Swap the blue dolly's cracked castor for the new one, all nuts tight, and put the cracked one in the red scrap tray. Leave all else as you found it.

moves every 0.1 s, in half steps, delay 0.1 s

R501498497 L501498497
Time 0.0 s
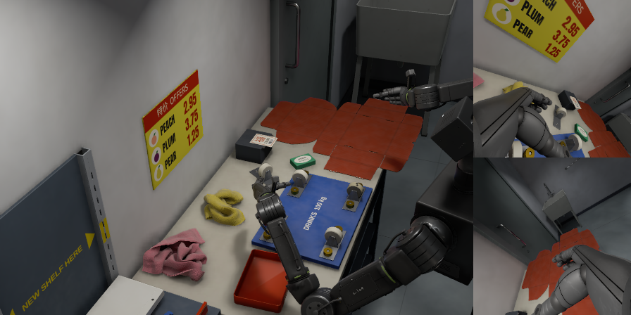C534 R615724668416530545554530579081t513490603i518589604m503590605r489590602l476588586e713704636 L521760597556522580582478448081t513510603i518411604m503411605r489410602l476412586e548795501

R501496497 L502496499
R501486497e498488501 L502486499e500488500
R502474499e498474501 L502474499e501474502
R504458498e498458501 L501458497e500460500
R504446498e499450498 L501448497e498450501
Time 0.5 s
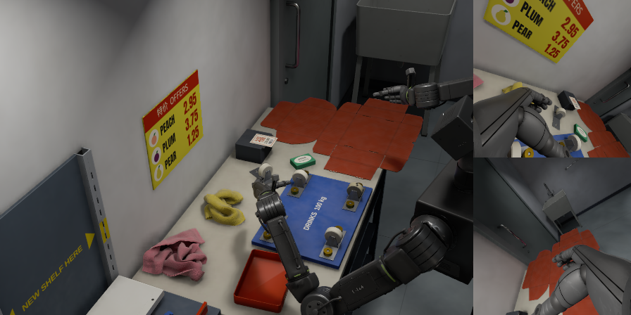C534 R615721668416531545554530579081t513490603i518589604m503590605r489590602l476588586e713701635 L521758598556522580582478448081t513510603i518411604m503411605r489410602l476412586e548791501

R503436496e498444496 L501436497e495444503
R501438497e499444498 L501438497e496444505
R501444497e497446499 L501442497e499446503
R502448499e498448501 L502448499e501448502
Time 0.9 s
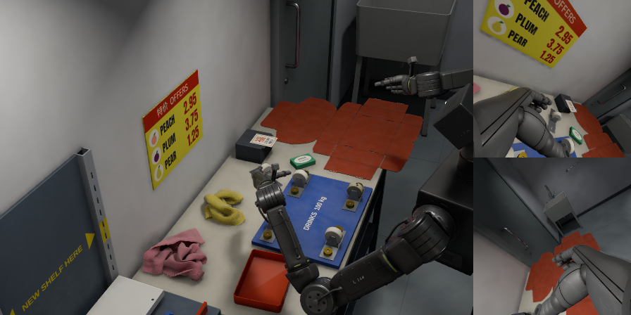C534 R616711668416530545554530579081t513490603i518589604m503590605r489590602l476588586e713691635 L521747597556522580582478448081t513510603i518411604m503411605r489410602l476412586e547781502

R502448499e498448501 L502448499e500448500
R502446499e498448501 L502448499e500448500
R501446497e498446501 L501446497e500448500
R501446497e498446501 L501446497e501448502
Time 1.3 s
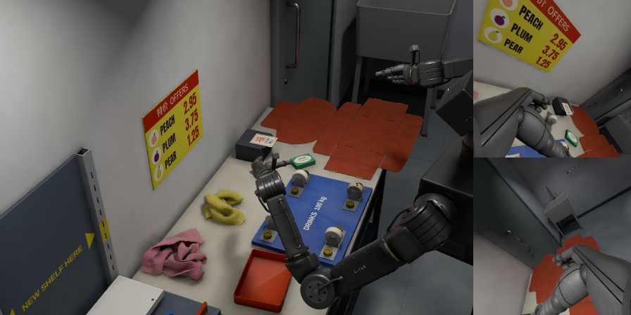C534 R616702668416530545554530579081t513490603i518589604m503590605r489590602l476588586e713682635 L521738598556522580582478448081t513510603i518411604m503411605r489410602l476412586e547772502

R501448497e498446501 L501448497e501448502
R501448497e498446501 L502450499e500450500
R503448496e498448501 L502448499e500450500
R503448496e498448501 L501448497e500450500
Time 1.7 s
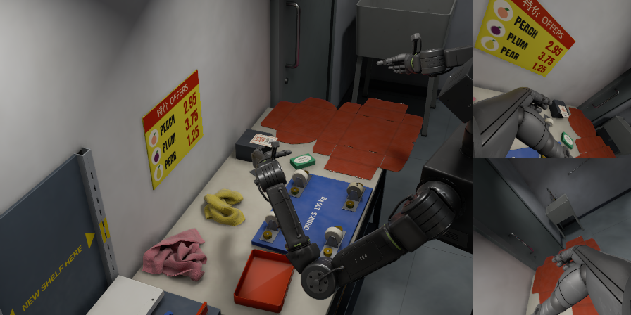C534 R615693668416530545554530579081t513490603i518589604m503590605r489590602l476588586e713673635 L521729598556522580582478448081t513510603i518411604m503411605r489410602l476412586e547763502

R504448498e498448501 L501448497e500450500
R502448499e498448501 L503448496e500450500
R502452499e498450501 L502452499e502452499
R501462497e497454504 L501462497e505456497
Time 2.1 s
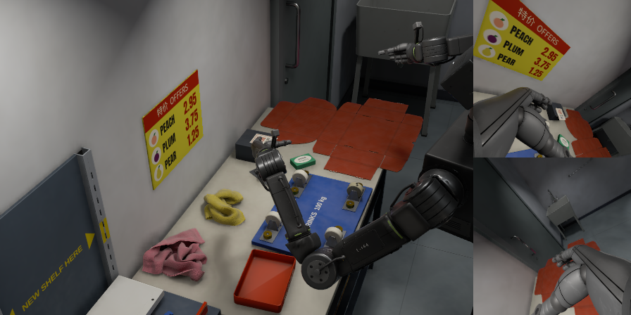C534 R616684668416530545554530579081t513490603i518589604m503590605r489590602l476588586e713664635 L521720597556522580582478448081t513510603i518411604m503411605r489410602l476412586e547754502

R501476497e497468504 L501476497e505470497
hold
hold
hold
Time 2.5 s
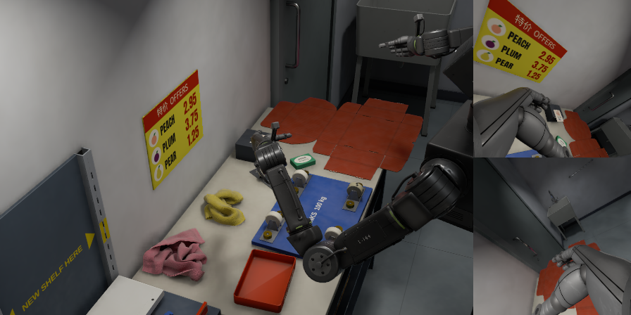C534 R615680668416530545554530579081t513490603i518589604m503590605r489590602l476588586e713660636 L521717597556522580582478448081t513510603i518411604m503411605r489410602l476412586e548751501

B499501501
B494506510
B485516527
B475526545
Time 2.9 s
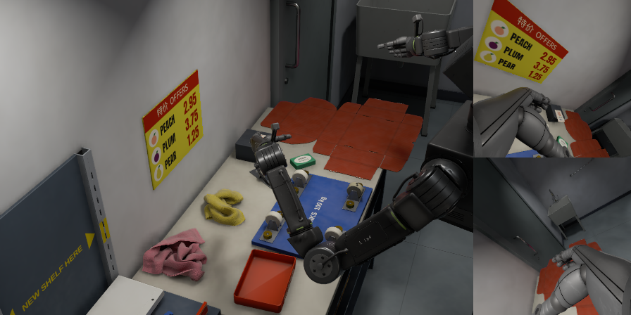C534 R611681665415531542551531580081t513490603i518589604m503590605r489590602l476588586e709660633 L520717591553523581584478451081t513510603i518411604m503411605r489410602l476412586e550751493

B468533557
B465535561
L502498495 B467534557
B473527546
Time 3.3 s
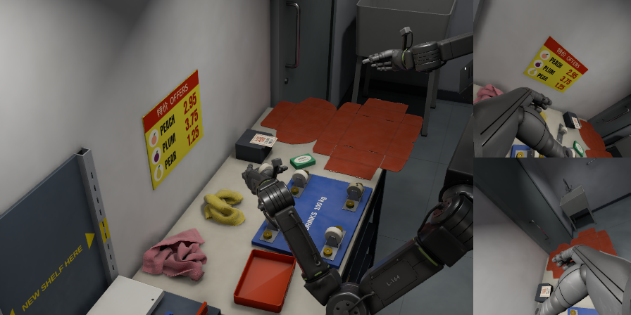C534 R592679632409530528536530588081t513490603i518589604m503590605r489590602l476588586e694660622 L514716543539522590591478466081t513510603i518411604m503411605r489410602l476412586e560751456

B483517530
hold
hold
hold
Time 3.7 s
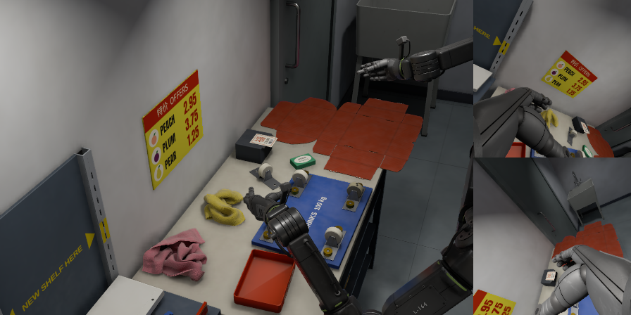C534 R587680624407530523532530590081t513490603i518589604m503590605r489590602l476588586e689661618 L515716532534522591593478471081t513510603i518411604m503411605r489410602l476412586e565750446

hold
hold
hold
hold
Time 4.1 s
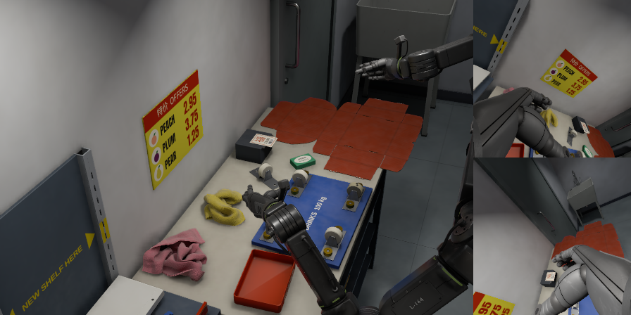C534 R587680624407530523532530590081t513490603i518589604m503590605r489590602l476588586e690660618 L514716532534522591593478471081t513510603i518411604m503411605r489410602l476412586e565750446

hold
hold
hold
R503498497
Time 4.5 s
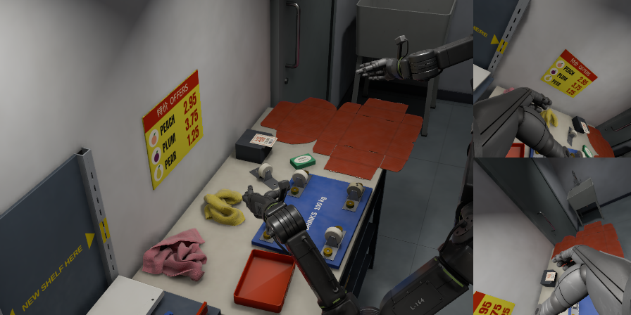C534 R587680625407531522532531590081t513490603i518589604m503590605r489590602l476588586e689660618 L514716532534522591593478471081t513510603i518411604m503411605r489410602l476412586e565750446

hold
hold
hold
Ri501500500r500489501l500497502
Rm501500500r500467495l501480506
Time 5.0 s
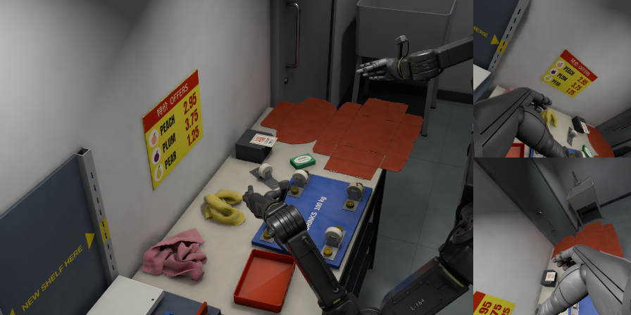C534 R587680625407530522532530590081t513490603i518589604m503590605r489589602l476588586e689660618 L514716532534522591593478471081t513510603i518411604m503411605r489410602l476412586e565750446

Ri502500500m502500500r501449473l505453495
Rr502458459l506450470
Rr502481461l504470461
Rr500496479l501493472
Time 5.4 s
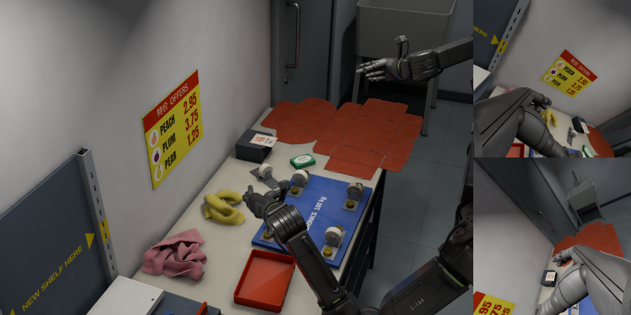C534 R587680625407530522532530590081t513490603i520589604m505590605r491534569l482534570e689660618 L514716532534522591593478471081t513510603i518411604m503411605r489410602l476412586e565750446

Rr500500493l500501489
Rr500500498
R501502498498500500500l500500498
R499512494493498498500
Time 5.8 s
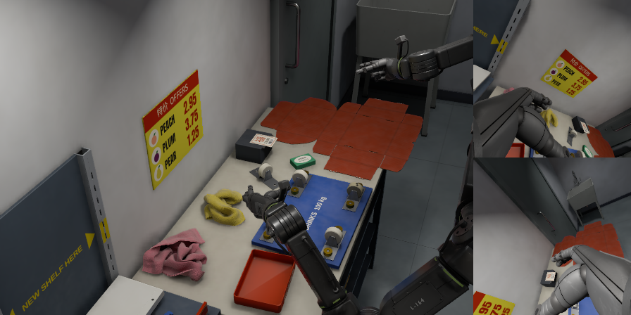C534 R587680625407530522532531590081t513489603i520589604m505590605r491534556l482533551e689660618 L514716532534522591593478471081t513510603i518411604m503411605r489410602l476412586e565750446

R495530487482494494500
R492552475469490491500
R489572464454486489500
R489588449441482486500
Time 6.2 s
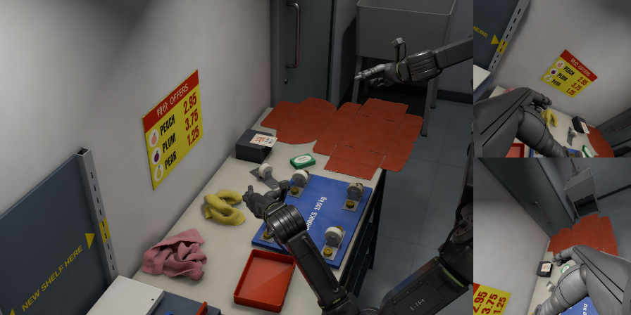C534 R585689621408537512529543585081t513489603i520589604m505590605r491534556l482533550e688662620 L514716532534522591593478471081t513510603i518411604m503411605r489410602l476412586e565750446

R489598431426478485500
R491600412412476487500
R493592395399478490500
R495574380387480493500
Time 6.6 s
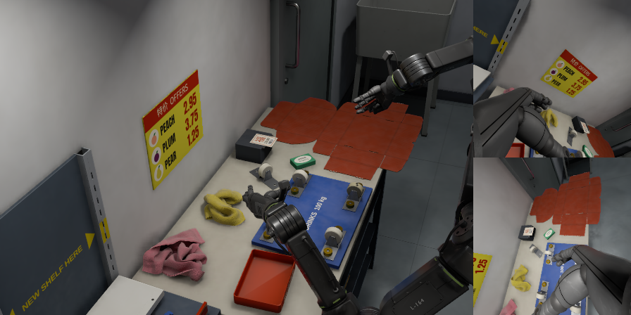C534 R583706606412543480524578558081t513489603i520589604m505590605r491534556l482533550e686671625 L514716532534522591593478471081t513510603i518411604m503411605r489410602l476412586e565750446

R498548375375486496500e494568526
R495518380366492500500e498574523
R489486398359504504500
R482462428353516505500
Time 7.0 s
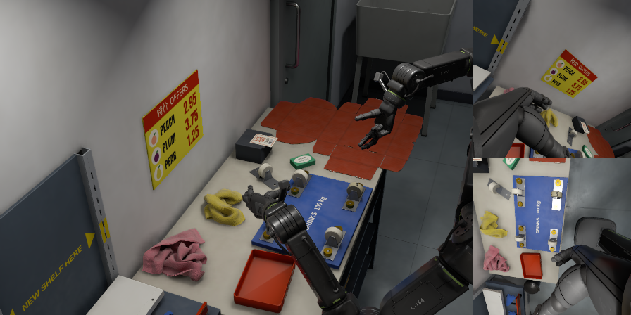C534 R582711584413515452524596488081t513489603i520589604m505590605r491534556l482533550e685683629 L514716532534522591593478471081t513510603i518411604m503411605r489410602l476412586e565750446

R476446471351532504500
R470446520350546500500
R467460566352558493500
R468488605356566484500e536590487
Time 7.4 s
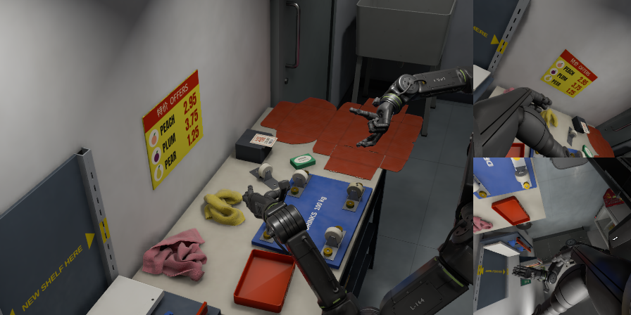C534 R576701585404481478510549413081t513489603i520589604m505590605r491534556l482533550e688700630 L514716532534522591593478471081t513510603i518411604m503411605r489410602l476412586e565750446

R475526634362572474500e540582480
R489570649369574462500e545576472
R510610648375572455500e549574465
R531640633382566447500
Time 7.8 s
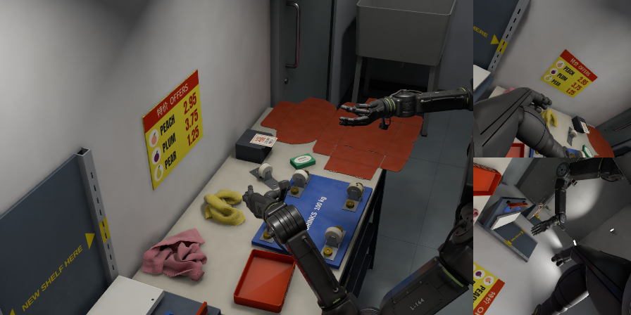C534 R573710611405504530470474408081t513489603i520589604m505590605r491534556l482533550e696713626 L514716532534522591593478471081t513510603i518411604m503411605r489410602l476412586e565750446

R551660605389560443500
R564668575397552441500e551552456
R575662545404544443500e547544455
R579650518411534448500e545538456
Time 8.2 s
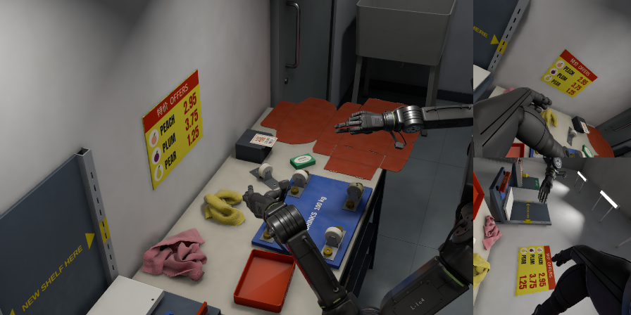C534 R583741627427557538432444453081t513489603i520589604m505590605r491534556l482533550e704722618 L514716532534522591593478471081t513510603i518411604m503411605r489410602l476412586e565750446

R580630497421526454500e541528459
R574608484429520462500e536522462
R567584477441514469500e529514468
R554562476451510477500e522510474
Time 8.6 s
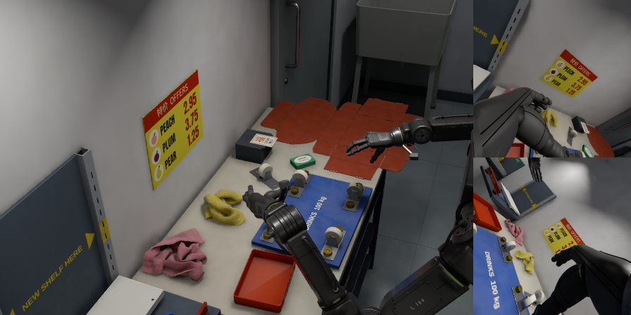C534 R596762625449585514414450488081t513489603i520589604m505590605r491534556l482533550e711726611 L514716532534522591593478471081t513510603i518411604m503411605r489410602l476412586e565750446

R540542478463506482500e516506482
R527526483476504487500
R516512490488502493500
hold
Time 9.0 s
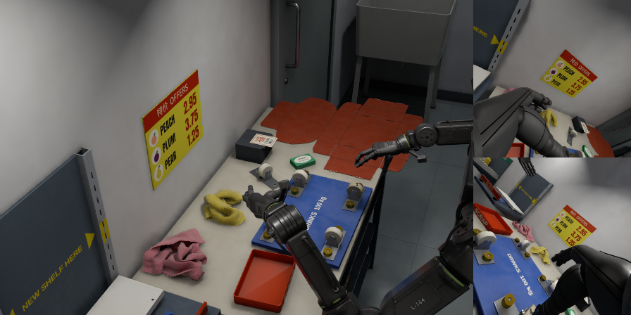C534 R602768622456590500410456499081t513489603i520589604m505590605r491534556l482533550e714727609 L514716532534522591593478471081t513510603i518411604m503411605r489410602l476412586e565750446

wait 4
R501498498
hold
hold
R499500496500504498500t500504501i500493501m500496500
R497504497499508496500t500509501i500488501m500491500e495520495
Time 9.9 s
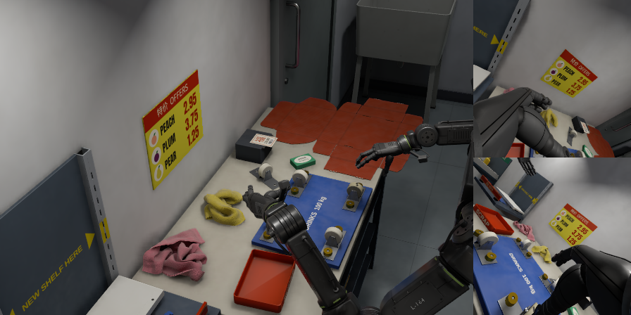C534 R602768622457590500410457499081t513490604i520587605m505589605r491534556l482533550e714727608 L514716532534522591593478471081t513510603i518411604m503411605r489410602l476412586e565750446

R491510496496514493500t500511501i500487500m500488500
R486516495495522489500t500513500i500489500m500488500
R480520495494530485500t500512500i500488500m500488500
R478524495494534483500t500512500i500495500m500488500
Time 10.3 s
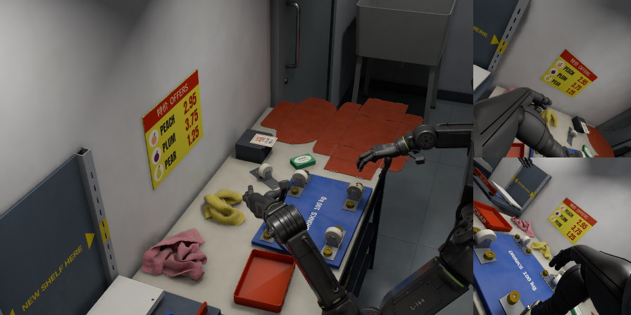C534 R601771621462592501408462508057t513504605i520572605m505575605r491534556l482533550e711736606 L514716532534522591593478471081t513510603i518411604m503411605r489410602l476412586e565751446

R476524496493536481500t500506500i500495500m500495500
R476526496491538480500t500504500i500497500m500495500
R474526496491538480500t500499500i500499500m500499500
R474526496493538481500t500512498i500494499m500493498r500500499l501500499
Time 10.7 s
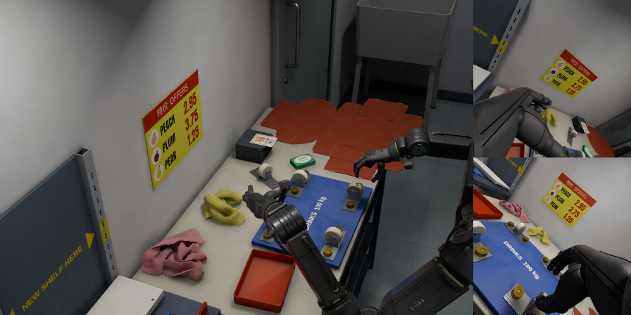C534 R597776621473596503408474530041t513512605i520565605m505566605r491534556l482533550e702749602 L514716532534522591593478471081t513510603i518411604m503411605r489410602l476412586e565751446

R474526496493536481500t500501500i500499500m500498500r500501500l501500500
R476526496493536481500t500509499i500495500m500495500l500500499
R476526496493536479500t500497501i500502501m500502501r500500501l500500501
R476526496493536481500i500502500
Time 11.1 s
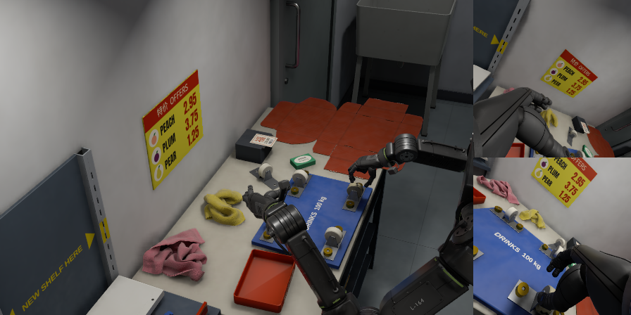C534 R593781620486599503415486551030t513519604i520562605m505562605r492534555l482533550e691758600 L514716532534522591593478471081t513510603i518411604m503411605r489410602l476412586e565751446

R478522493494534483500i500502500e432526498
R480520495494530485500t500498500e443510512
R484514496495522489500l500500499e460482539
R491512498496514491500e477462555
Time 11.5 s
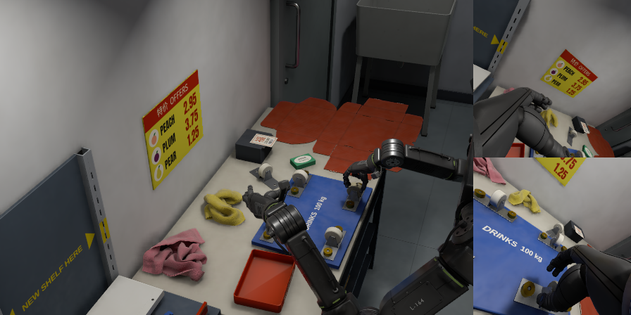C534 R589785619497600501426497568037t513515605i520564605m505564605r492534556l482533551e681760602 L514716532534522591593478471081t513510603i518411604m503411605r489410602l476412586e565751446

R498506500499508494500e489464546
hold
hold
hold
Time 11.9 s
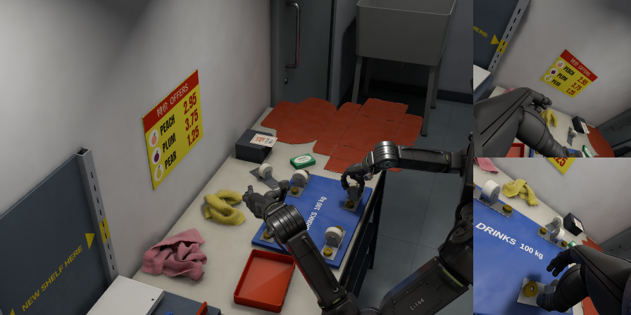C534 R588787620500600500430500571037t513515605i520564605m505564605r492534556l482533550e680756608 L514716532534522591593478471081t513510603i518411604m503411605r489410602l476412586e565750446

hold
R500508500
R498520500
R498540500
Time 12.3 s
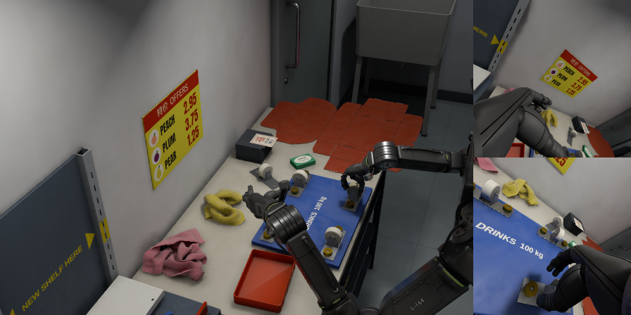C534 R588788620500600500430500571037t513515605i520564605m505564605r492534556l482533550e680756607 L514716532534522591593478471081t513510603i518411604m503411605r489410602l476412586e565750446

R498554500
R500562500
R500560498
R502544500
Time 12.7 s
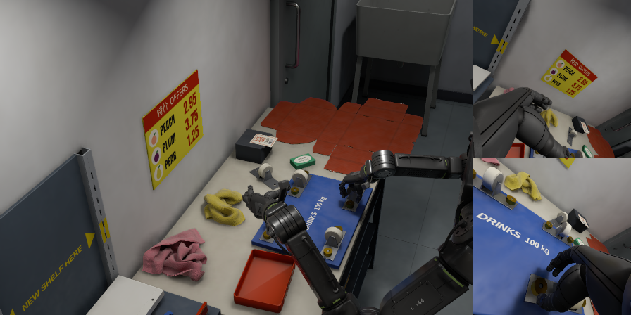C534 R587798620500600500430500571037t513515605i520564605m505564605r492534556l482533550e680759604 L514716532534522591593478471081t513510603i518411604m503411605r489410602l476412586e565750446

R502528500
hold
hold
Rl500501501
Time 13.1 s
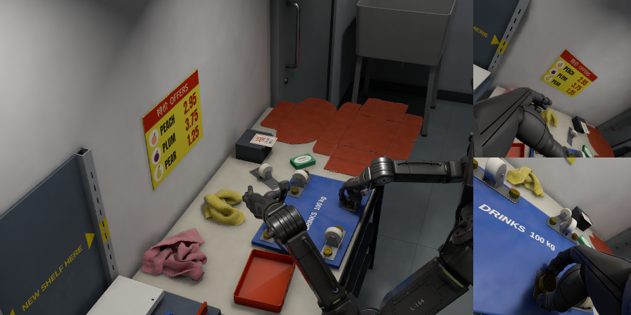C534 R587802620500600500430500571037t513515605i520564605m505564605r492534556l482532550e680759603 L514716532534522591593478471081t513510603i518411604m503411605r489410602l476412586e565750446

R502500500
hold
Rt500503500i500497500m500497500
R502500501498502500500t500505500i500495500m500495500
Rt500505500i500495500m500495500
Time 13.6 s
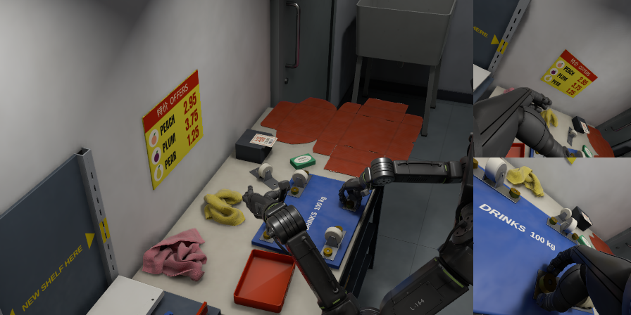C534 R587802620500600501430500571034t513516605i520562605m505563605r492534556l482533550e680760603 L514716532534522591593478471081t513510603i518411604m503411605r489410602l476412586e565750446

Rt500505500i500495500m500495500
R503500503t500505500i500495500m500495500
Rt500505500i500495500m500499500
Rt500505500i500499500
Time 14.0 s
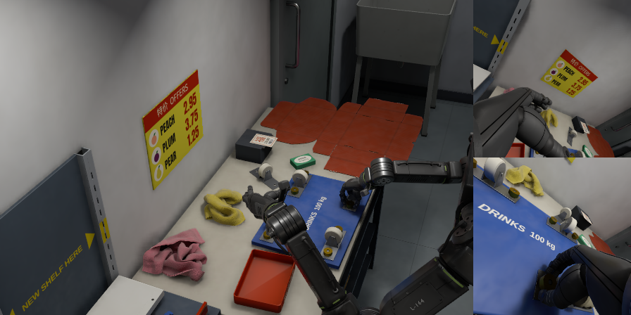C534 R587802620500600500430500572023t513522605i520556606m505558606r492534556l482533550e680760603 L514716532534522591593478471081t513510603i518411604m503411605r489410602l476412586e565750446

Rt500506498i500497499m500496498r500500499
R502500501498492500500t501515495i499492498m500490497r500500497l500500498
R502500501498454500500t502524491i498487496m499486495
R502500501498412500500t502525490i498487496m499486495l500500498e529420575
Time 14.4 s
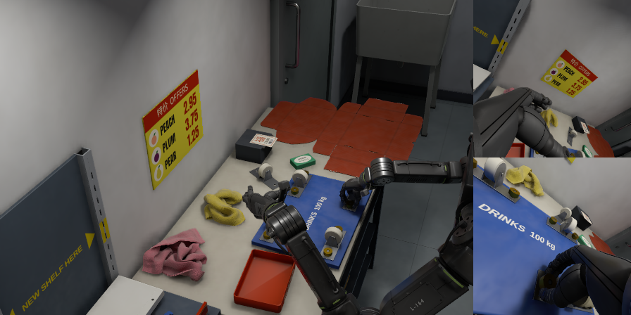C534 R587802620501600500425500566019t513523604i520554605m505556605r492534554l482533548e681758604 L514716532534522591593478471081t513510603i518411604m503411605r489410602l476412586e565750446

R502500500498380500500t502526490i498487496r500500498l500500498
R504500499498370500500t499526490r500500498
R504500501499368502500t497525490i498487495r500500498l501501498
R503498503499376502500t497525490r500500498
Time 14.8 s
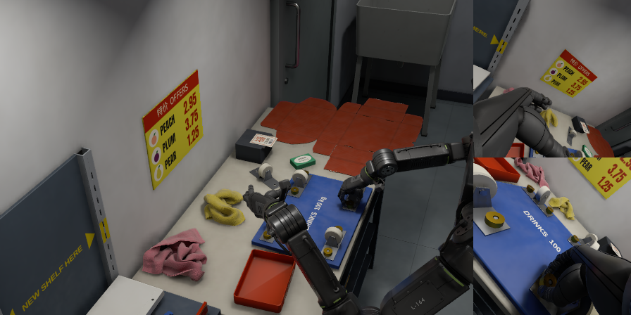C534 R587802620501600500400501508017t516524604i520554605m504555605r492534552l482533547e682740620 L514716532534522591593478471081t513510603i518411604m503411605r489410602l476412586e565750446

R501496504497414505500
R500498502497454505500r500500498l500500498
R500498502
hold
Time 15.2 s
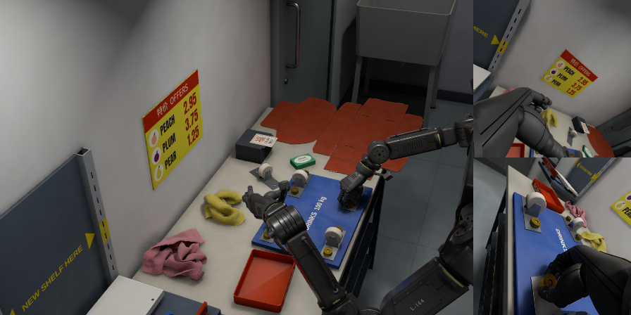C534 R587802620500600500408499461018t515524604i520554605m504555605r492534550l482534544e678736623 L514716532534522591593478471081t513510603i518411604m503411605r489410602l476412586e565750446

R500498500500500500500t497525490r500501498l500501499
hold
hold
R499498502
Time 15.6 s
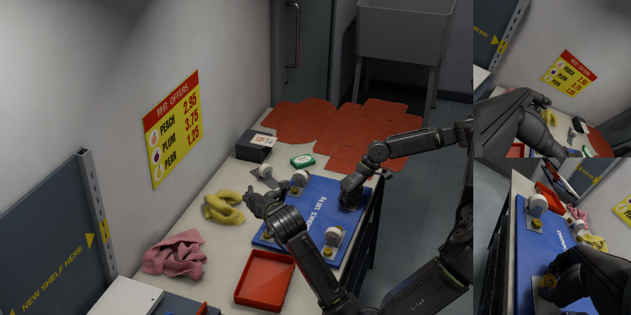C534 R587802620500600500408500461018t514524604i520554605m504556605r492534548l482535543e678736623 L514716532534522591593478471081t513510603i518411604m503411605r489410602l476412586e565750446

hold
hold
Rt497519493i499490497m500490496r500501500
R497498503500502502500t499507498i500497499m500497499
R480496509498506507500t500499500i500501500m500501500r500499500
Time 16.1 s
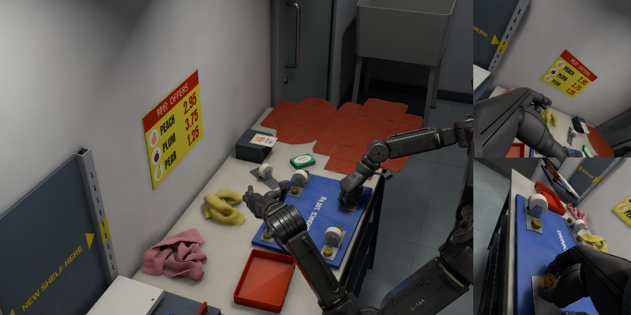C534 R587802620499600500408499461020t515523604i520554605m504556605r492535548l482535543e678736623 L514716532534522591593478471081t513510603i518411604m503411605r489410602l476412586e565750446

R460494512495510514500t500499500i499501500m500501500r500499500
R451492508493508520500t498500500i499502500m500503500
R451494494491504523500t498504499i500503500m500503500
R460496479t501504499i500506500m500506500r500500501l500499501
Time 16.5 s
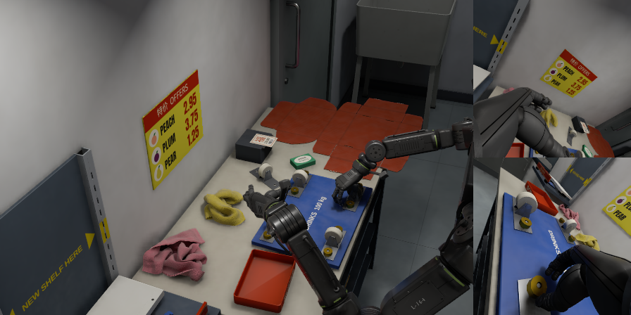C534 R580801622490599496407490465031t510514605i520556605m504558605r492534548l482535543e676740622 L514716533534523591593478471081t513510603i518411604m503411605r489410602l476412586e565750446

R470496468t504498499i500511500m500510500l500499503
R487494462t504495499i500509500m501508500r500500504
R503496462t503495500m501504500l501498503
R521498470t504495500l501498503
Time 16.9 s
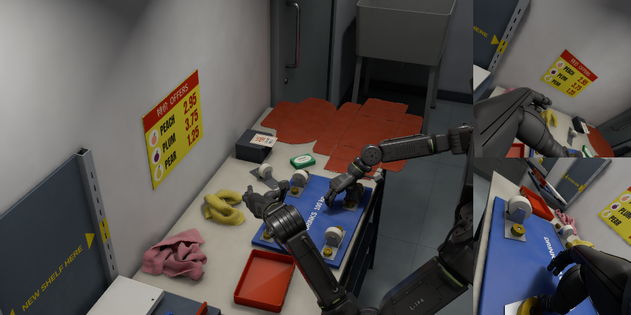C534 R576801616487599495407486465039t511515604i520567605m505567605r492534551l482533546e674742621 L514716532534522591593478471081t513510603i518411604m503411605r489410602l476412586e565750446

R536498481t504494501r500500502
R547500497t503492501
R548500511t501490501r500500502l500500501
R536500530t498490500
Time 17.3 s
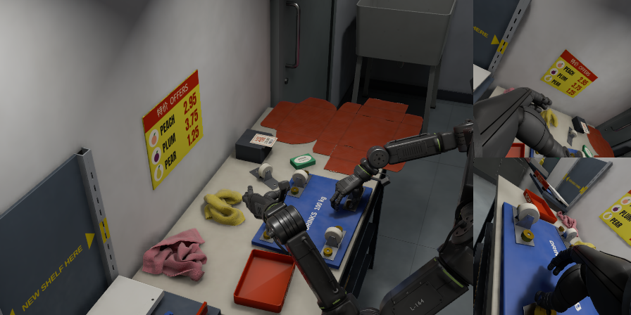C534 R583801615487599495407486465042t517512604i520567605m505567605r492534553l483532549e680738622 L514716532534522591593478471081t513510603i518411604m503411605r489410602l476412586e565750446

R516498539t497493500r499500502
R492498535t497499500l500501501
R475498523t498503500
R467498506t498505500
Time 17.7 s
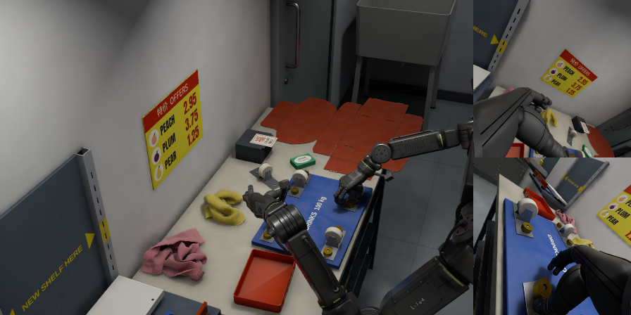C534 R583801621487599495407486465047t514507604i520567605m505567605r491534555l482533550e679738622 L514716532534522591593478471081t513510603i518411604m503411605r489410602l476412586e565750446

R464496495t499504500
R467496481t500506500
R472498472t502507500
R485498465t504507500
